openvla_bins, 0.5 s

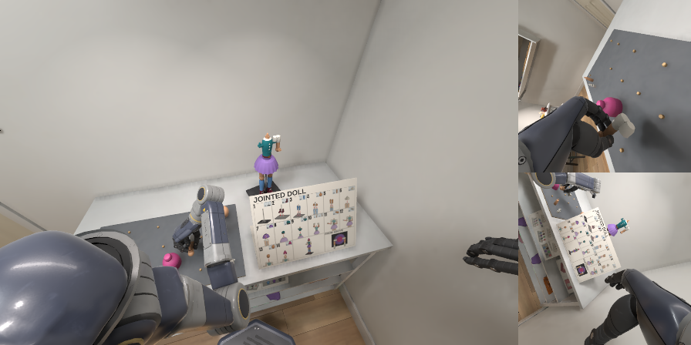R 456 200 306, 27 55 79, -62 -53 57, 96, tips 15 -12 123, 21 106 124, 4 106 125, -13 107 122, -28 104 102. L -251 275 638, 9 92 39, 98 -15 13, 11, tips 15 -33 124, 24 -60 125, 7 -59 125, -11 -43 56, -22 -42 51. Base. Camera 730, 0 -74 -68

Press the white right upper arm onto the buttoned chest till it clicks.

128 128 128 128 128 128 255 128 128 128 128 128 128 128 128 128 128 128 128 128 128 128 137 111 126 162 119 129 0 128 128 128 128 128 128 128 128 128 128 128 128 128 128 128 128 128 128
